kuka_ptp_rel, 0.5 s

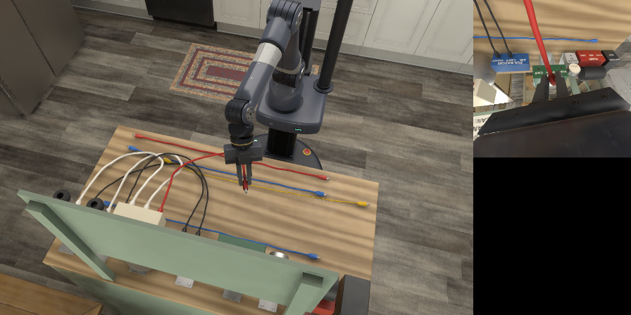R joints 10 26 77 22 51 -42, 616 -36 261, 50 20 -84, -37 93 0, 16. Torso joints 578. Base. Camera 1177 99 1288, -52 -15 -84, -26 97 -1

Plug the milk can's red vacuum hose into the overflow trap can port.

PTP_REL {A1 -2.87, A2 12.93, A3 -7.00, A4 -13.90, A5 -11.22, A6 27.96}
GRIP(8.0)
